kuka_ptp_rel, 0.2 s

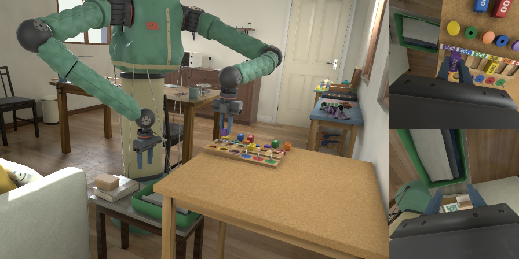R joints 72 45 -122 109 -123 54 45, 567 -224 641, 0 0 -100, 56 -83 0, 60. L joints 67 29 -86 92 69 -83 8, 783 40 834, 0 0 -100, 83 56 0, 21. Torso joints 759. Base. Camera 1693 -609 1151, -84 47 -28, 47 88 5

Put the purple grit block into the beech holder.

L: PTP_REL {A1 -0.67, A2 -1.39, A3 -0.17, A4 -0.96, A5 -0.74, A6 0.31, A7 0.53}
L: GRIP(16.4)
